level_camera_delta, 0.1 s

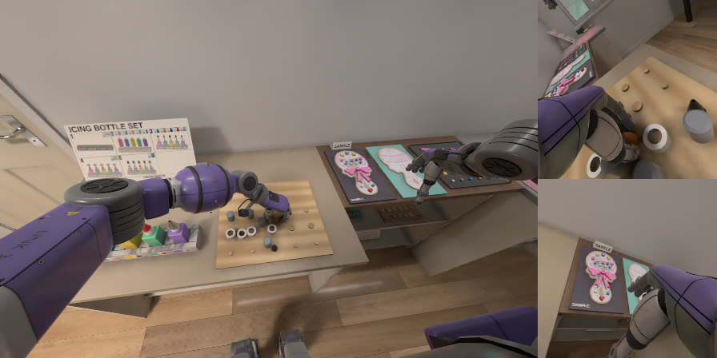R 394 368 312, 0 100 0, 34 0 94, 96, tips 15 -12 123, 21 106 124, 4 106 125, -13 107 122. L 29 586 324, 0 100 0, -100 0 -5, 22, tips 15 -28 125, 24 -65 126, 6 -66 125, -10 -40 66. Base. Camera 1429, 0 75 66, 100 0 0

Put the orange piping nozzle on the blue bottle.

R500500500t500500500 L500500500500500500490t500494500i500507500m500505500r500500499
